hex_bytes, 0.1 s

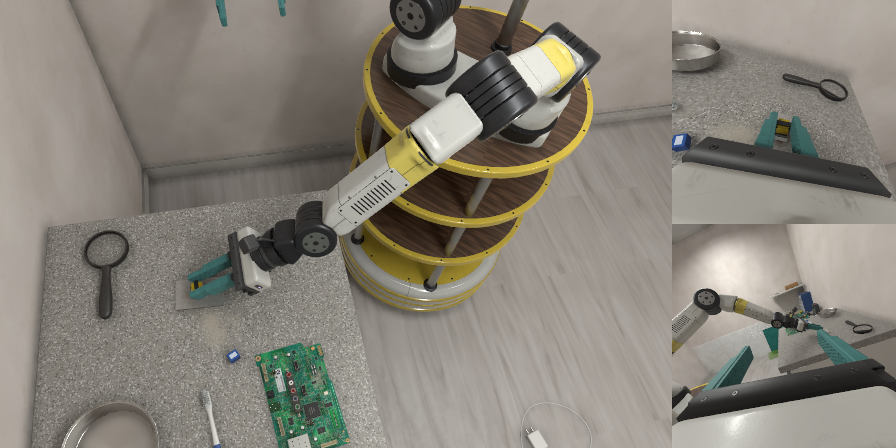R -127 712 918, 19 7 -98, -98 13 -18, 110. L -203 914 399, -83 53 -19, -22 1 97, 24. Camera 953, 5 86 51, 100 -6 0

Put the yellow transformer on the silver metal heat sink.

80080080080080080000080080080080080080098D
